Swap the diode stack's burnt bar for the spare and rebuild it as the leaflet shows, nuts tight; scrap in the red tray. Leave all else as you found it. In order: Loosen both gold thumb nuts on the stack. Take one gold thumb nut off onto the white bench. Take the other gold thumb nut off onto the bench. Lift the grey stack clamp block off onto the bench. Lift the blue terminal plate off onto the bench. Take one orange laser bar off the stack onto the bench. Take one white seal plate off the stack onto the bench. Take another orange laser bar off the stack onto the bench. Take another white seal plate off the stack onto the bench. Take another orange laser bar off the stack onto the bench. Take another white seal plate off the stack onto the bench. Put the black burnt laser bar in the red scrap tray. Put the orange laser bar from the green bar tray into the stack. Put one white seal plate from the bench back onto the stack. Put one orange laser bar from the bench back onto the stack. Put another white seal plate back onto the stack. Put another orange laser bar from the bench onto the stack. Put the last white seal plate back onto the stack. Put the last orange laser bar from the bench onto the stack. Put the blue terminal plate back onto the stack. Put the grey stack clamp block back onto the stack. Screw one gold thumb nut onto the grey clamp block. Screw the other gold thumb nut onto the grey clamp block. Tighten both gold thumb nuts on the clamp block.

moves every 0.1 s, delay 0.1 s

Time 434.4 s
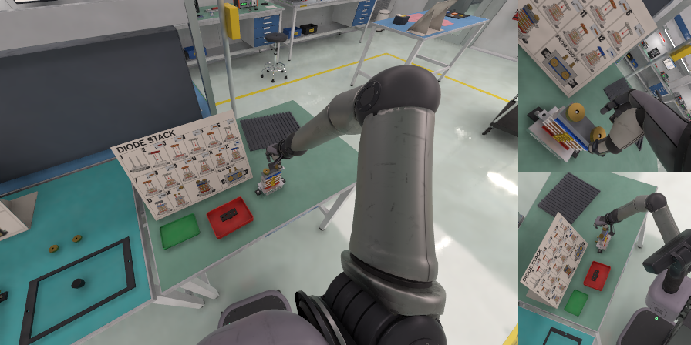C552 R511637366499600500451500587030t506507604i513562605m505536562r492534555e542534305 E482552

R481499465t509506500e455485483
R501498472t512512500e477488487
R520500480t502503500e502491493
R537500495t499500500
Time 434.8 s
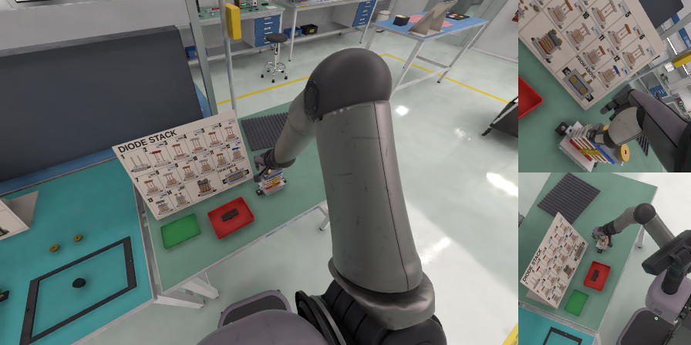C552 R504636355500600500451500587020t514517604i513562605m505536562r492534555e526528300 E482552

R546500507
R550500520t498499500i499499500
R549501528i499489500
R534499533i499495500
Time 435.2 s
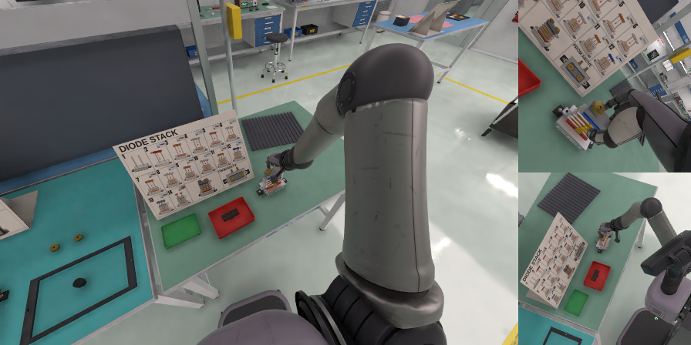C552 R518637356500600500451500587022t513517604i513567605m505536562r492534555e541528301 E482552

R522499534i499497500
R503500528i498491499
R482498519i499498499
R462498504i499500500
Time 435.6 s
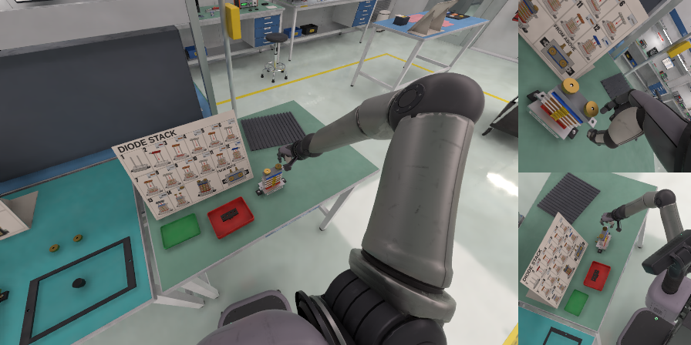C552 R525637367499600500451500587020t513517604i513562606m505536562r492534555e559537303 E482552

R451498491
R449499477
R449498469t514508502
R463498466t510512501
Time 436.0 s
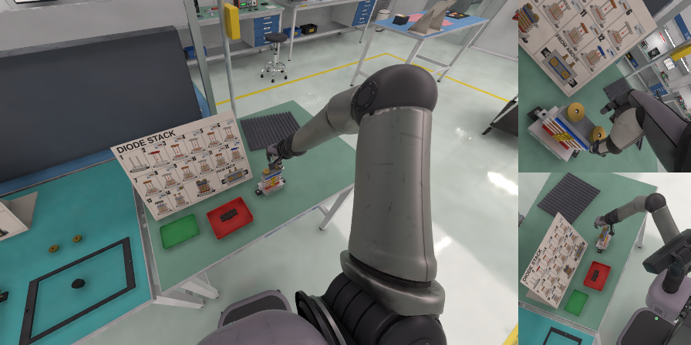C552 R511637366499600500450500587030t505506604i512562605m505536562r492534555e540534305 E482552

R480499465t509506501
R501499472t512511500
R521500481t502503500e499492493
R538500495t499500500
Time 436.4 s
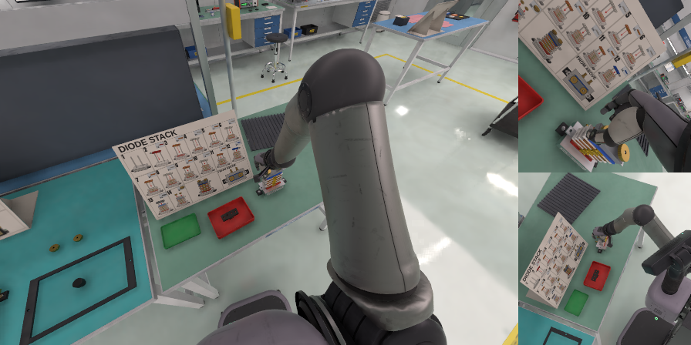C552 R504636355500600500451500587020t514517605i512562606m505536562r492534555e524528300 E482552

R546499507
R550500520t498499500
R549501528i499489499
R534500532
